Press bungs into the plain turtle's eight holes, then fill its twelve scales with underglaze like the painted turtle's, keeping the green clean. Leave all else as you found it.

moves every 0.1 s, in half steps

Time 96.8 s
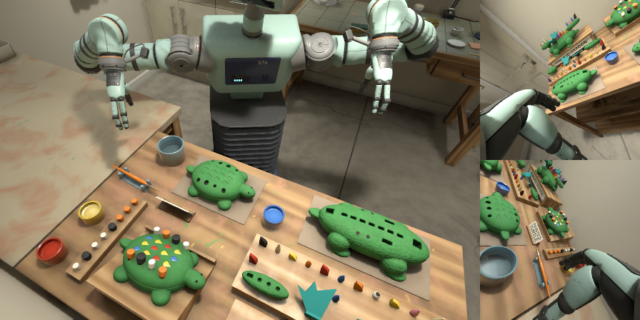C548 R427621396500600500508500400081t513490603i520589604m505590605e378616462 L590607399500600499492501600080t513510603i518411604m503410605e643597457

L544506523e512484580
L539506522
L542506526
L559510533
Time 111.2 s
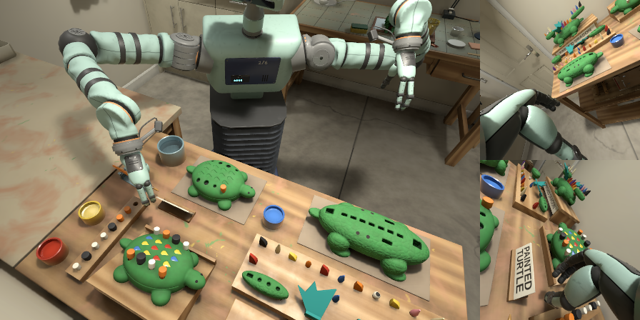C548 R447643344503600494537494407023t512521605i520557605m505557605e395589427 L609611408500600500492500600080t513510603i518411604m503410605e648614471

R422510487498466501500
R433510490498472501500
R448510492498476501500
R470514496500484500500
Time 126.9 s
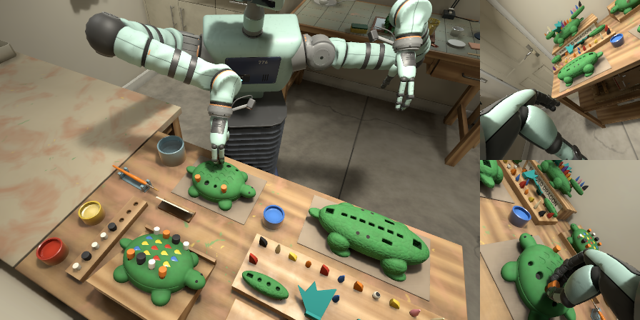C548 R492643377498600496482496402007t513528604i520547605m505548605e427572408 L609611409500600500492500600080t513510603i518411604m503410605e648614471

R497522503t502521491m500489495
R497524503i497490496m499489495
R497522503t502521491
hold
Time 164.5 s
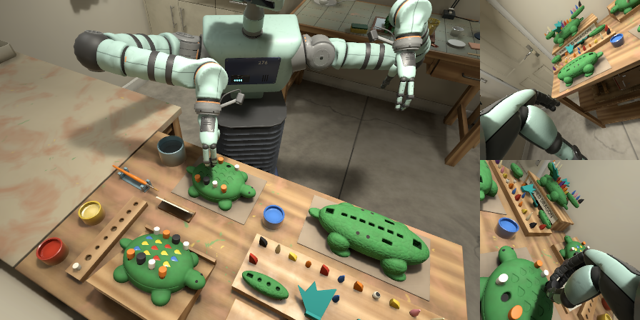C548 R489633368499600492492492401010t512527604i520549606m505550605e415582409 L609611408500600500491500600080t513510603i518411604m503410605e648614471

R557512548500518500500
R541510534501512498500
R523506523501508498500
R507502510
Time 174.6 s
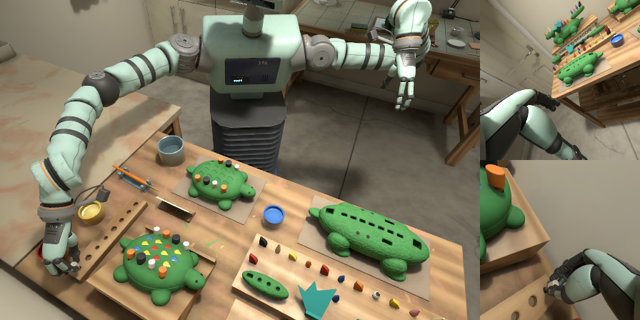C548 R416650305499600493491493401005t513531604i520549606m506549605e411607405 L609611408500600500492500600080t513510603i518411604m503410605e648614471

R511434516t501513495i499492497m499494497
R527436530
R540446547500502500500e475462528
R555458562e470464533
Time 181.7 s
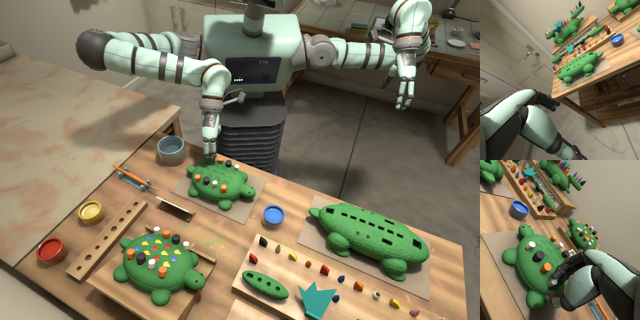C548 R486642383501600498483498402018t512523604i520554605m505554604e416582409 L609611409500600500492500600080t513510603i518411604m503410605e648614471

R497496505t500499500i500507502m500507503
R497486503
R494480500m500505501
R483482499500504500500i500499499m500500499
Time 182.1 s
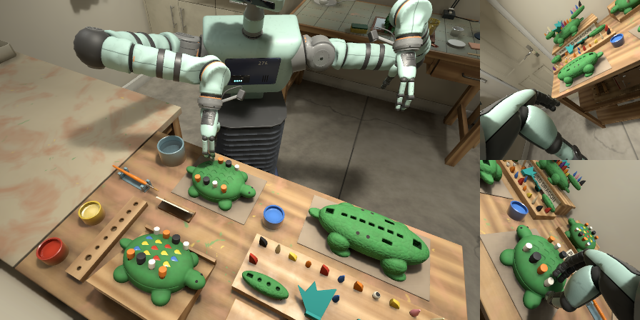C548 R485639382500600500482500402025t512522604i520560606m505560607e416581410 L609611408500600500492500600080t513510603i518411604m503410605e648614471

R465492493500508500500i500497499m500497498
R441502483500510500500
R420508475500514500500
R406512470500518500500m500499500
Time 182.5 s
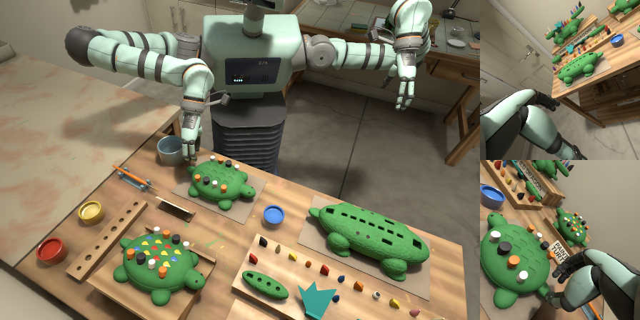C548 R471640378501600500473500404023t512522604i520557605m505557605e406583416 L609611408500600500492500600080t513510603i518411604m503410605e648614471

R402514469500520500500
R400514470500520500500
R400512470501518502500
R404512469499518502500
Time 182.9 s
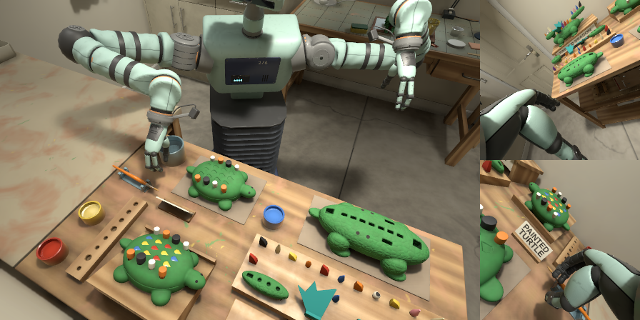C548 R449644370501600500459501409022t512522604i520557605m505557605e395588428 L609611408500600500492500600080t513510603i518411604m503410605e648614471

R411512471498518501500
R428510479500514500500
R448510485500510500500
R473514493498506501500
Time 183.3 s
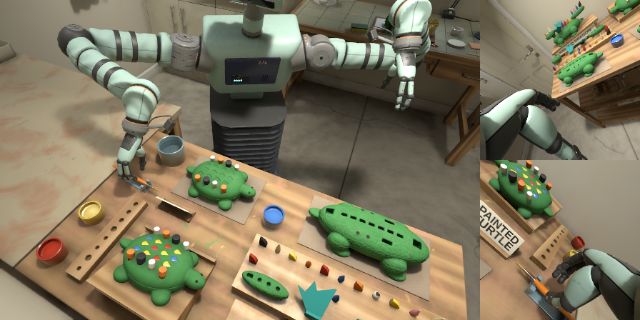C548 R434647366501600500450501413022t512522604i520557605m505557605e390590435 L609610408500600500492500600080t513510603i518411604m503410605e648614471

R491516498
R498510501
hold
hold
hold
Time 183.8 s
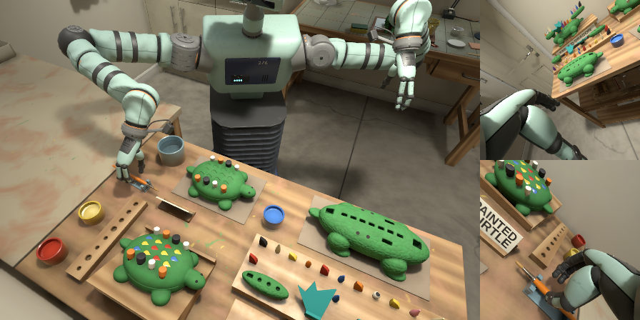C548 R434649365500600500450500413022t512522604i520557605m505557605e390591435 L609611408500600500492500600080t513510603i518411604m503410605e648614471

R501510504501502502500
R501520504
R501524502
R501522502
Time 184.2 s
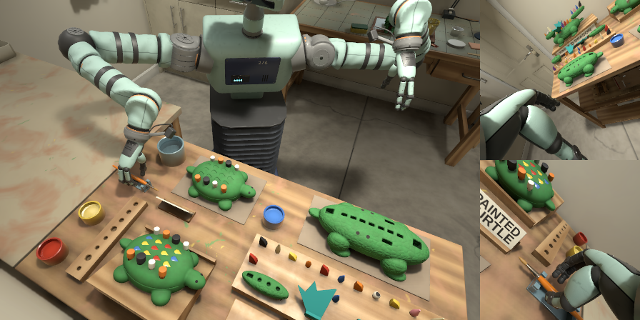C548 R434653365500600500449500414022t512522604i520557605m505557605e390592434 L609611408500600500492500600080t513510603i518411604m503410605e648614471

R499512502
hold
hold
Rt501501500i500497500m500497500
Rt501503500i500495500m500495500
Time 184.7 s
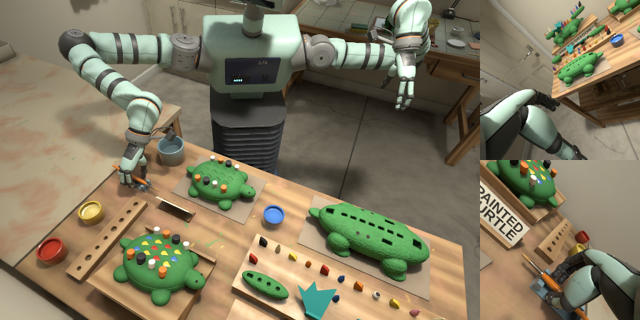C548 R434655366500600500449500414022t512522604i520556605m505556605e390592434 L609611408500600500492500600080t513510603i518411604m503410605e648614471

Ri500495500m500495500
Rt500503501i500495500m500495500
Rt500503501i500495500m500495500
Rt500503500i500494500m500495500
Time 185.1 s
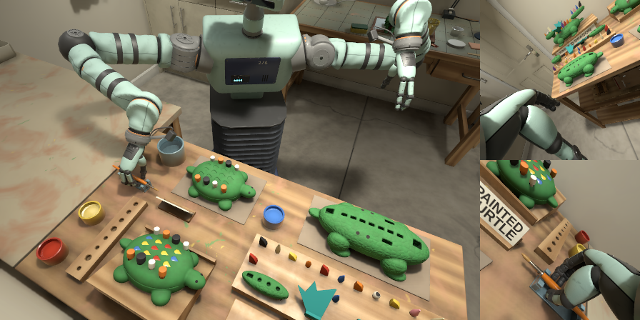C548 R434655366500600500449500414012t513525605i520550606m505550605e390592434 L609611408500600500492500600080t513510603i518411604m503410605e648614471

Rt500506500i500494500m500495500
Rt500506500i500494500m500495500
R501498502t500503499i500498499m500499499
hold
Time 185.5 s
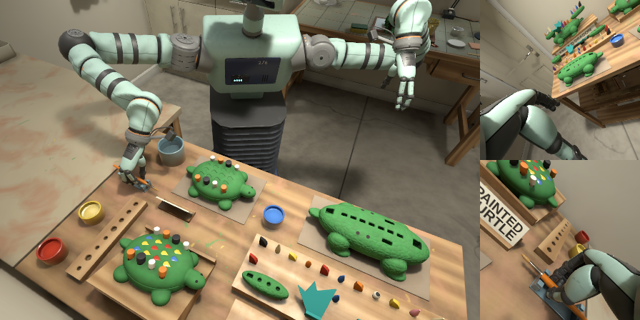C548 R434655365500600500449500414007t513527606i521546606m506547606e390592433 L609611408500600500492500600080t513510603i518411604m503410605e648614471

R501496502
R501486502i499499499
R498476501
R493464498501498502500
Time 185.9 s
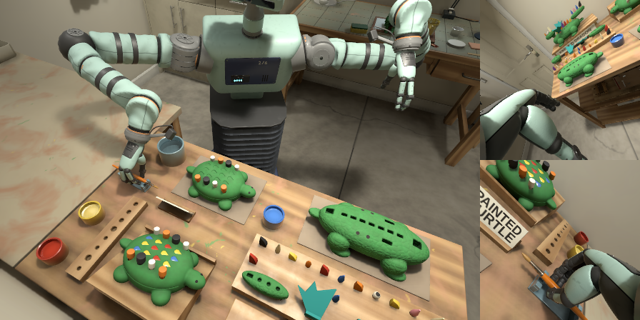C548 R434653365500600500449500414008t513527605i520547605m505548605e390592434 L609611408500600500492500600080t513510603i518411604m503410605e648614471

R487454491500496506500
R478464479499492513500
R466478468499488519500
R457484456498484523500
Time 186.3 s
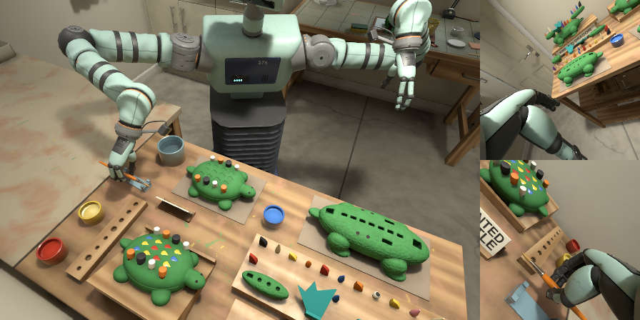C548 R429646361491600500455495411008t513527605i520547605m505548605e390591434 L609611408500600500491500600080t513510603i518411604m503410605e648614471

R451482449497482526500e507498488
R451482449495482528500
R451482449495482528500
R451482449495480528500
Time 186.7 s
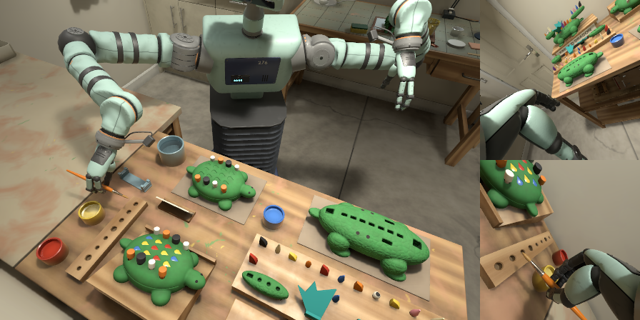C548 R417642349471596495470486406008t513527605i520547605m505548605e391591432 L609611408500600500492500600080t513510603i518411604m503410605e648614471

R453482449495480528500
R453482451496480530500
R453482451496482530500
R457484450497482528500
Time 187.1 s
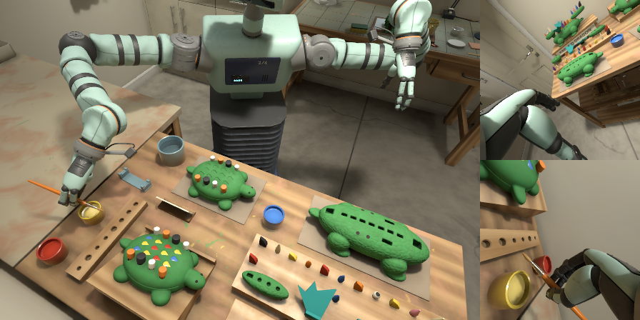C548 R406638337452587488488479403008t513527605i520547605m505548605e393592429 L609611408500600500492500600080t513510603i518411604m503410605e648614471

R457484450497480528500
R457484452495480528500
R459486451495480528500
R460486453495480528500
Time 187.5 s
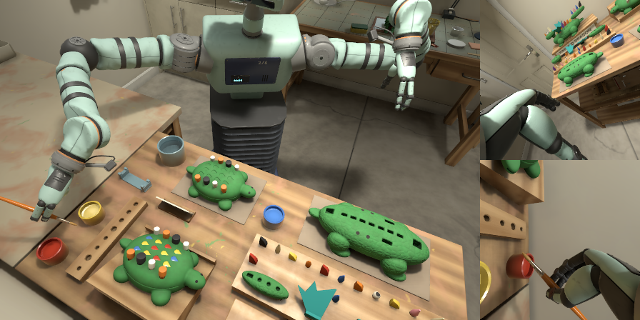C548 R396635325437575478507477403008t513527605i520547605m505548605e394594426 L609611408500600500492500600080t513510603i518411604m503410605e648614471

R463486456495480528500
R469488463496484524500e511506480
R477492471499488517500e514502482
R487498485499492511500
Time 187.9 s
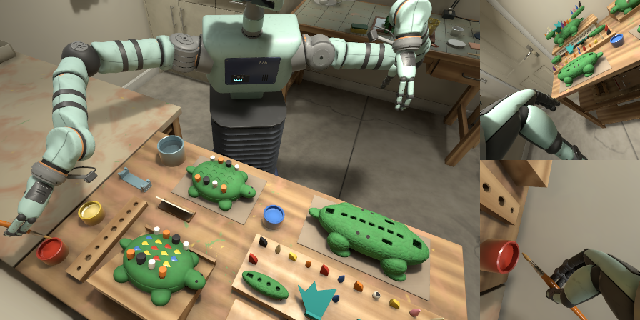C548 R389633316428562469522478405008t513527605i520547605m505548605e396596422 L609611408500600500491500600080t513510603i518411604m503410605e648614471

R494506493
R498504499499498502500
hold
hold
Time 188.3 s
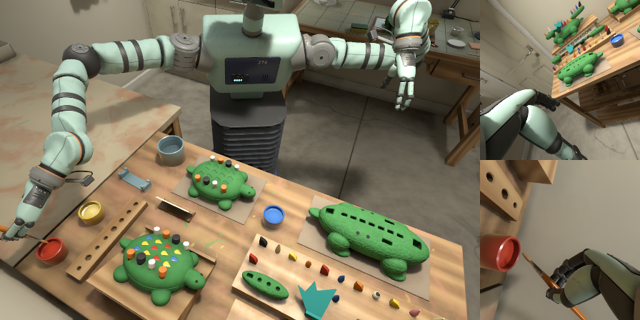C548 R388634314427560467525478406008t513527605i520547605m505548605e397596422 L609611408500600500492500600080t513510603i518411604m503410605e648614471

hold
hold
Rt501504500
R501496504
hold
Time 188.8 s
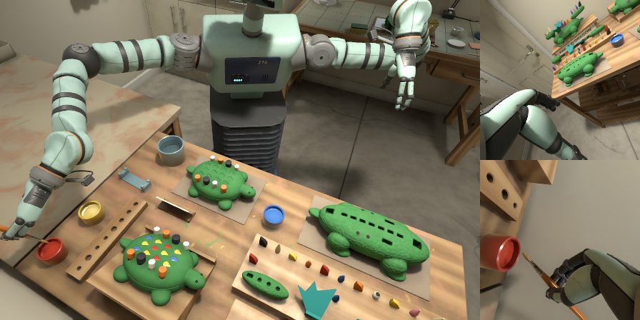C548 R388634315427560467525478406008t513527605i520547605m505548605e396596422 L609611408500600500492500600080t513510603i518411604m503410605e648614471

hold
hold
R500504500
R499514498
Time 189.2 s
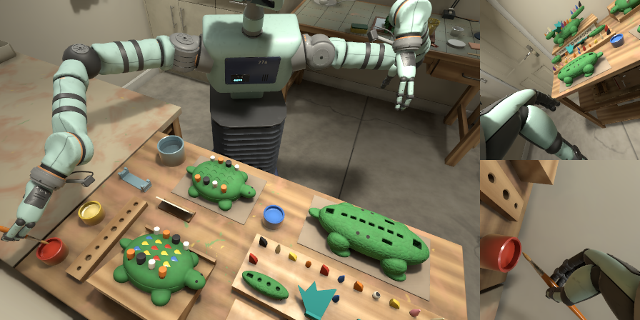C548 R388635314427560467525478406008t513527605i520547605m505548605e397597422 L609611408500600500491500600080t513510603i518411604m503410605e648614471

R499528498
R499536498
R500530500
R501520502
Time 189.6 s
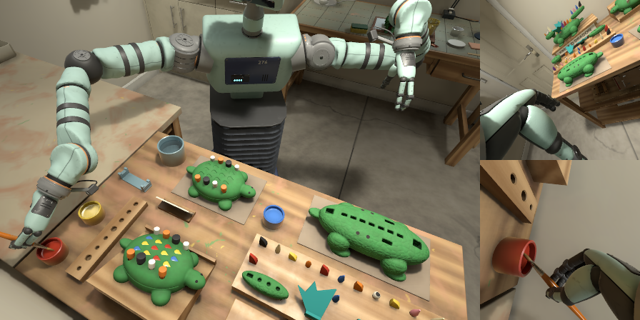C548 R388643314427560467525478406008t513527605i520547605m505548605e397600420 L609611408500600500492500600080t513510603i518411604m503410605e648614471

R501508504
R499498504
R499484502
R501472502
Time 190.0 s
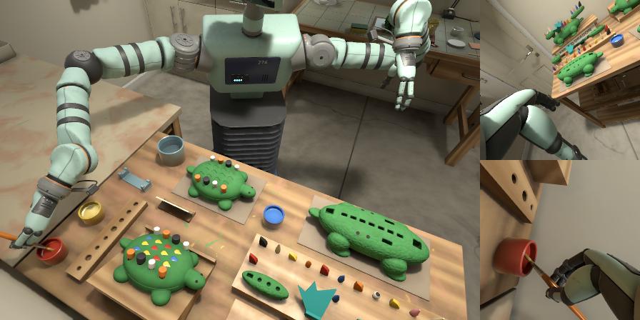C548 R388641314427560467525478406008t513527605i520547605m505548605e397600420 L609611408500600500492500600080t513510603i518411604m503410605e648614471

R508454506500502500500
R520440513502504499500
R542442526504510499500
R562450537504514499500e511474495 Le499498498
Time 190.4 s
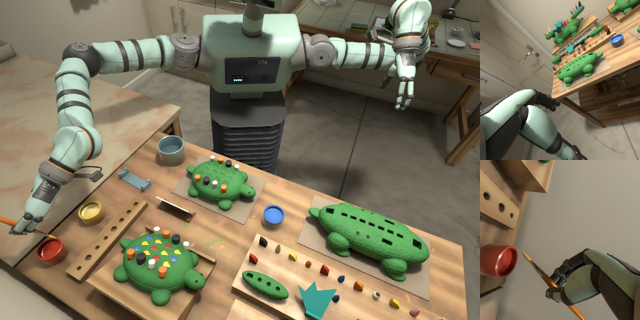C548 R394630318426561472520480404008t513527605i520547605m505548605e397596421 L609611408500600500491500600080t513510603i518411604m503410605e648614471

R576460543504516499500
R586470549506520498500
R591480551508520498500
R593488551508520498500
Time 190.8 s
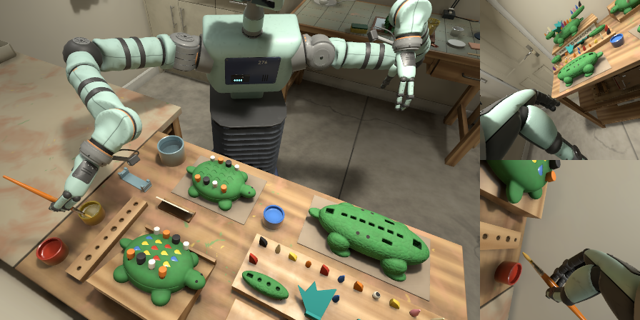C548 R413625328424563485506484401008t513527605i520547605m505548605e400591419 L609611408500600500491500600080t513510603i518411604m503410605e648614472

R591494551506522498500e543484461 Le499498498
R592496553506522498500 Le499508490
R594496553508522498500
R593498551508520498500
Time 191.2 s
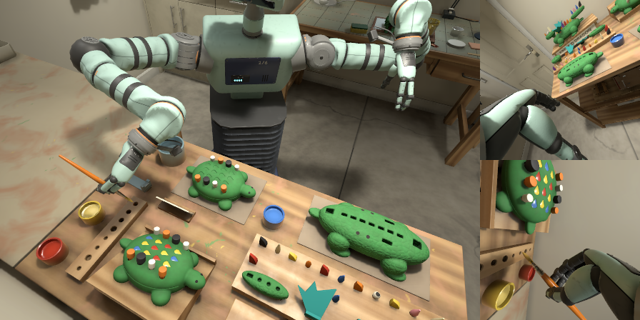C548 R434625340424565500490489401008t513527605i520547605m505548605e410587411 L609611408500600500491500600080t513510603i518411604m503410605e648615471

R594498553506520498500
R594498553506522498500
R593498551508522498500
R593498551508520498500
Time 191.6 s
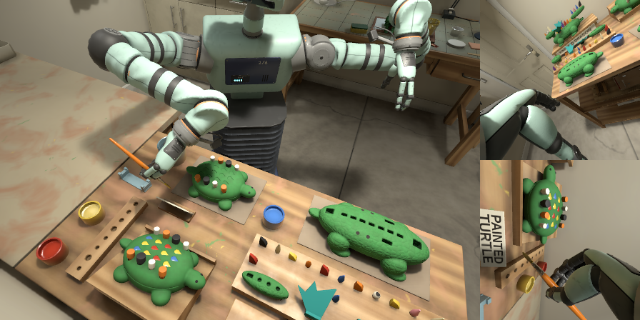C548 R455625352425565515476494403008t513527605i520547605m505548605e427579404 L609611408500600500491500600080t513510603i518411604m503410605e648615471

R591500551508520498500
R589504552508520498500e616448501
R579508546506520498500
R567508539503516497500
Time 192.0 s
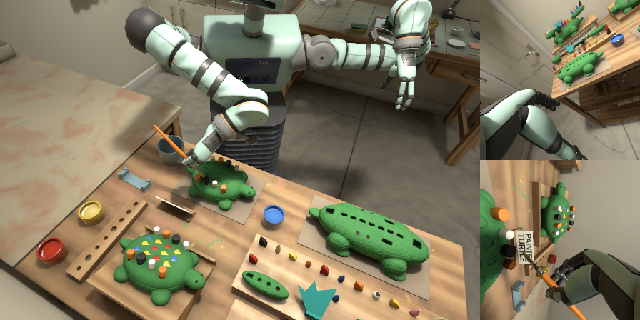C548 R474627362429564528462498408008t513527605i520547605m505548605e451567404 L609611408500600500491500600080t513510603i518411604m503410605e648615471

R547506528503510497500t500503499
R526502518504506499500
R508500508501504498500
R501498504
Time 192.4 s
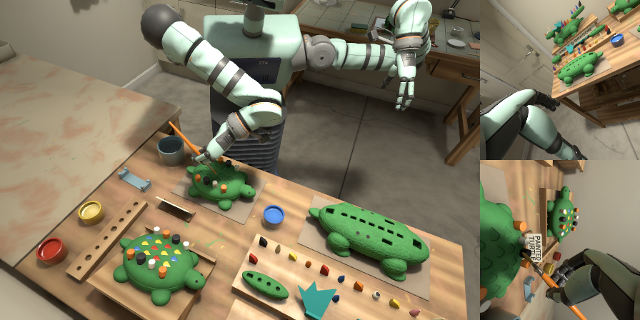C548 R479628366431565532458500409008t513527605i520547605m505548605e460566405 L609611408500600500492500600080t513510603i518411604m503410605e648614471

hold
hold
hold
hold
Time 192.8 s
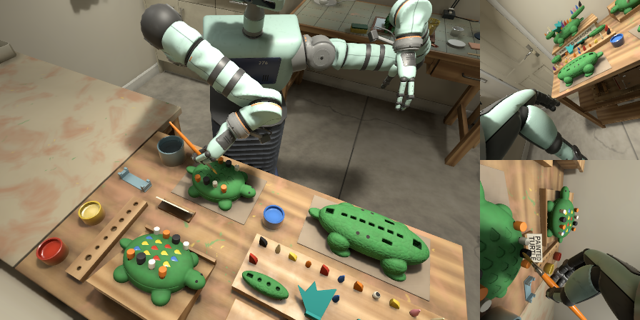C548 R480628366431565532458500409008t513527605i520547605m505548605e460566405 L609611408500600500491500600080t513510603i518411604m503410605e648615471

R496498501
R494498500
hold
hold
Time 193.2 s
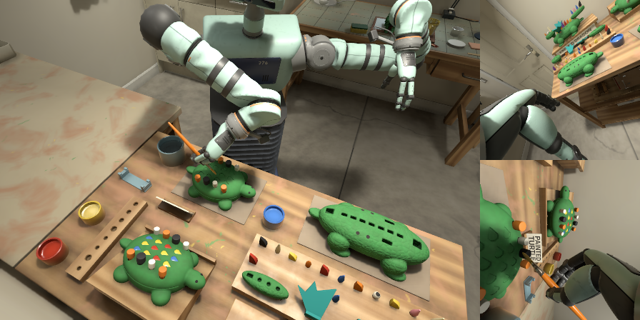C548 R479628365431565532458500409008t513527605i520547605m505548605e460566405 L609611408500600500492500600080t513510603i518411604m503410605e648615471

R499498502
hold
R499504502
R499516504
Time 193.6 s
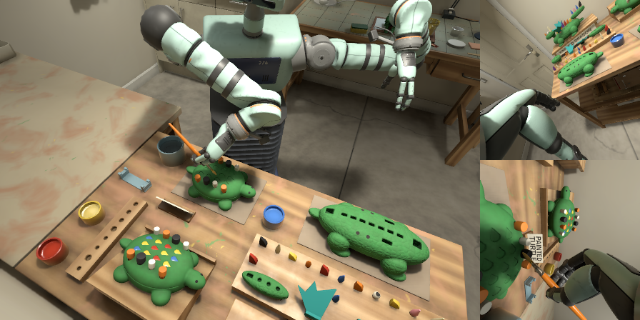C548 R479629365431565532458500409008t513527605i520547605m505548605e460566405 L609611408500600500492500600080t513510603i518411604m503410605e648615471

R497522505
R497516503
R499508502
R499504502
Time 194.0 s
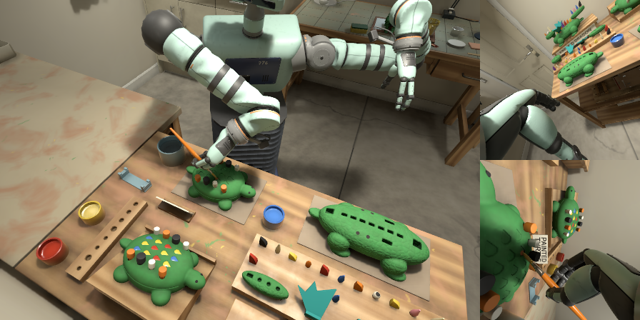C548 R479633366431565532458500409008t513527605i520547605m505548605e460568404 L609611408500600500492500600080t513510603i518411604m503410605e648615471

R499502502
hold
R497494503
R495486505
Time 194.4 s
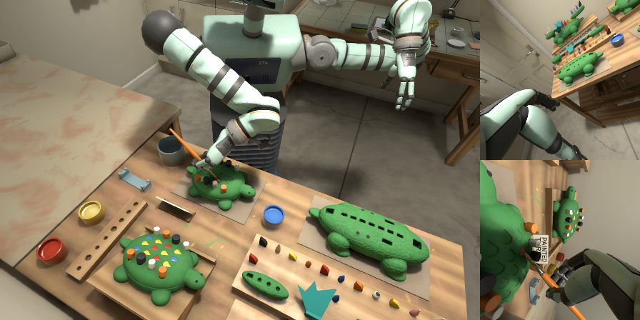C548 R479633366431565532458500409008t513527605i520547605m505548605e460568404 L609611408500600500492500600080t513510603i518411604m503410605e648615471

R491484519
R484490538e486486508
R484498538e485492504
R491504519
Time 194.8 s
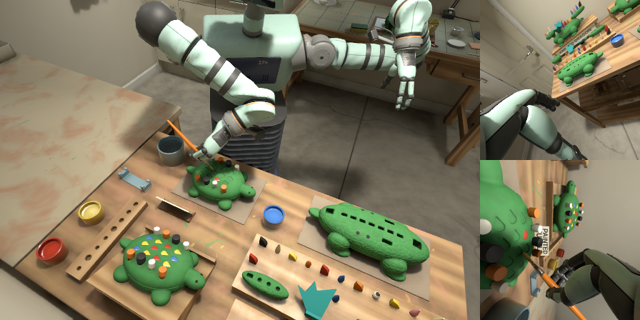C548 R477632372431565532458500409008t513527605i520547605m505548605e457565406 L609611409500600500492500600080t513510603i518411604m503410605e648614471

R497506505
R498506501
R498504501
hold
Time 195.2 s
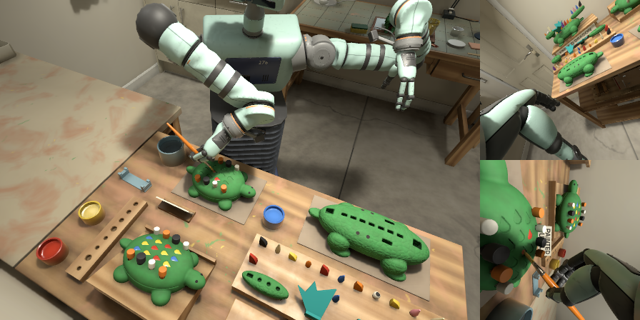C548 R477634372431565532458500409008t513527605i520547605m505548605e458565405 L609611408500600500492500600080t513510603i518411604m503410605e648615471

R499492502
R501484504
R515484508
R535492513
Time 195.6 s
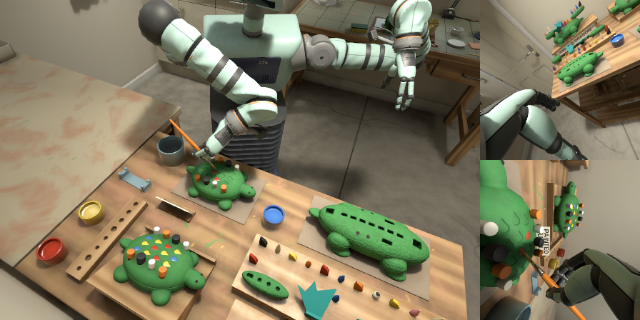C548 R479632373431565532458500409008t513527605i520547605m505548605e459564406 L609611408500600500491500600080t513510603i518411604m503410605e648614471

R535500513
R517504508
R501508504500500500500
R496506501
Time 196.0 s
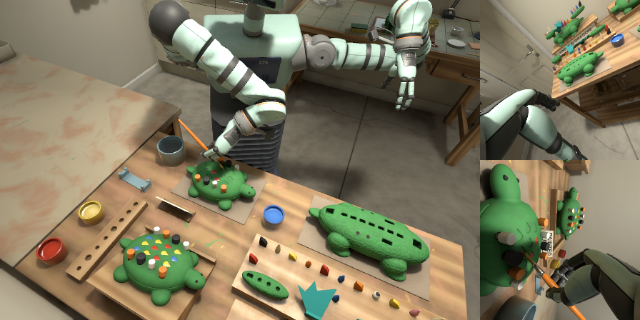C548 R483633374431564532458500409008t513527605i520547605m505548605e464564406 L609611408500600500492500600080t513510603i518411604m503410605e648614471

R496502501
R499500502
R499494502
R499484502
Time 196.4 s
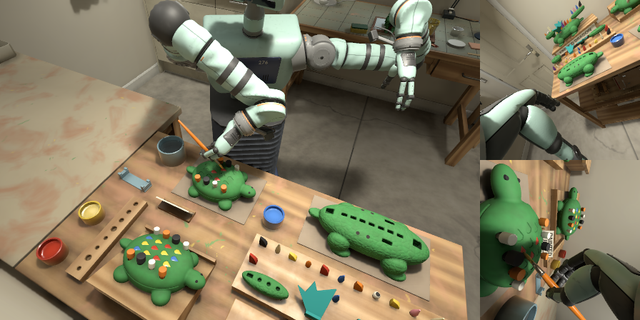C548 R483633374431564532458500409008t513527605i520547605m505548605e464564406 L609611408500600500492500600080t513510603i518411604m503410605e648614471

R497476503e494498502
R497474503
R488480508502502499500
R475486515504504499500
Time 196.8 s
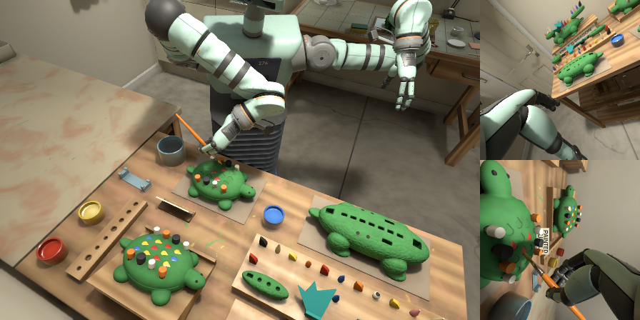C548 R481629375431564534457501410008t513527605i520547605m505548605e462562408 L609611408500600500492500600080t513510603i518411604m503410605e648614471

R455490525506508498500
R434494537509512495500
R417496546511516495500e427488512
R410496550513518494500e417492517
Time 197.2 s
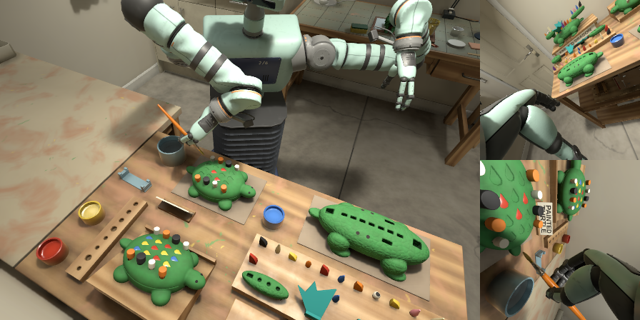C548 R466628384437564544448509415008t513527605i520547605m505548605e450558411 L609611408500600500492500600080t513510603i518411604m503410605e648614471

R408496551515518494500e415494522
R408496551515518494500e416498527
R419496545512516497500e425500529
R434498537510512497500
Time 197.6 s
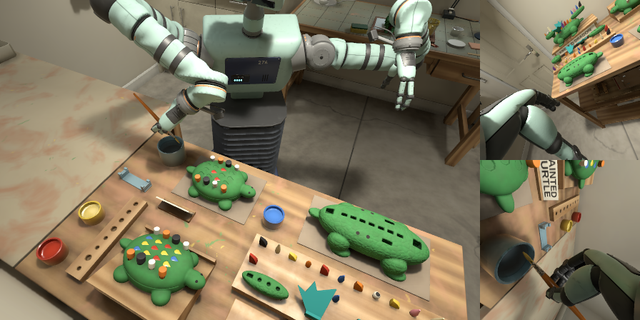C548 R448628394446562557439519423008t513527605i520547605m505548605e431557418 L609611409500600500492500600080t513510603i518411604m503410605e648615471

R453500526508508498500
R475506515
R490506507502502501500
R497502503
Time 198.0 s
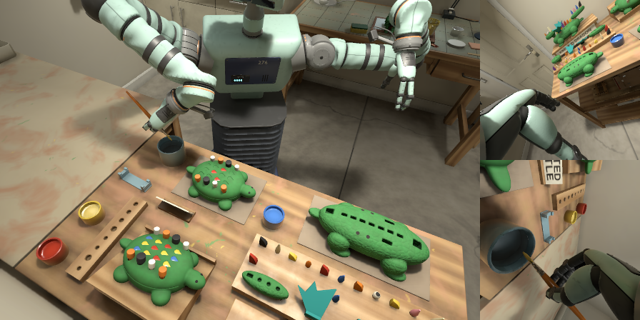C548 R444629397448560561437522425008t513527605i520547605m505548605e425558420 L609611408500600500492500600080t513510603i518411604m503410605e648615471

hold
hold
R499506502
R498518501
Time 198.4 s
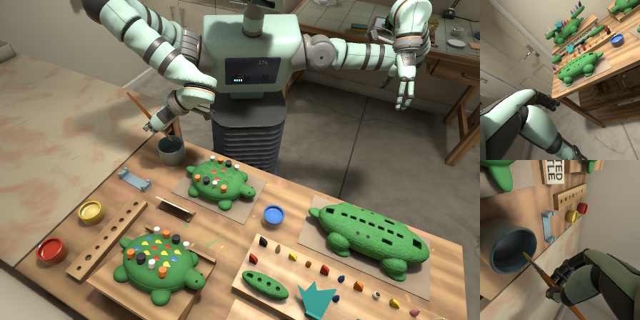C548 R444631397448560561437521425008t513527605i520547605m505548605e425559420 L609611409500600500492500600080t513510603i518411604m503410605e648615471

R498534501
R499544502
R499538502e497528476
R501524502
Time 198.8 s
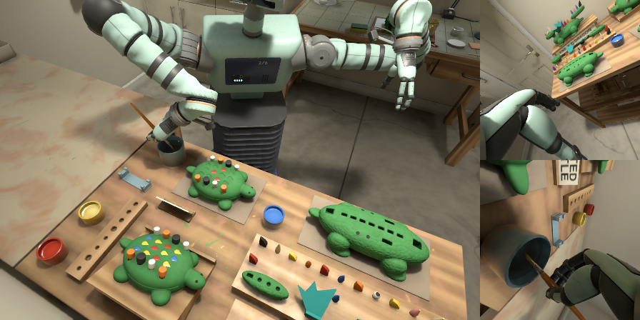C548 R444639397448560561437522426008t513527605i520547605m505548605e426563415 L609611408500600500492500600080t513510603i518411604m503410605e648615471

R506514498499500498500
R512506497
R507500509
R497498518
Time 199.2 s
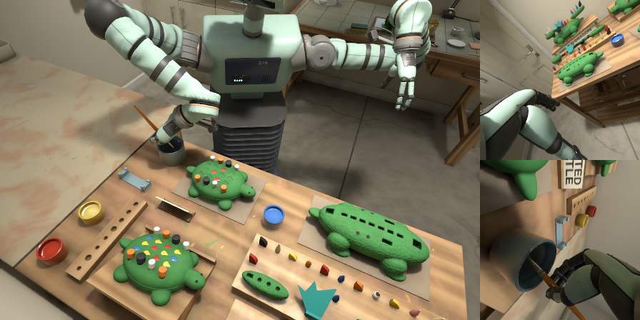C548 R446641398449560561437522425008t513527605i520547605m505548605e427565413 L609611408500600500492500600080t513510603i518411604m503410605e648615471

R486498516
R479498508
R482498495
R487498485
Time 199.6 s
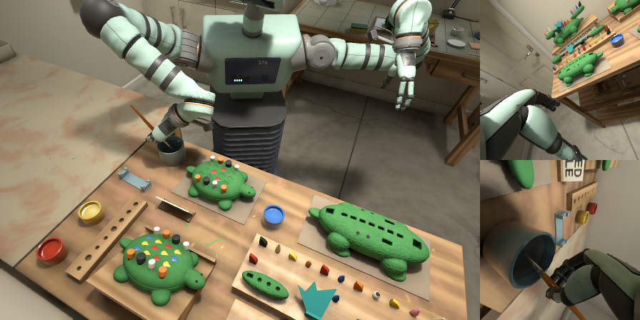C548 R442641398449560561437522426008t513527605i520547605m505548605e424565415 L609611408500600500492500600080t513510603i518411604m503410605e648615471

R499498482
R513496486
R518496499
R517498510
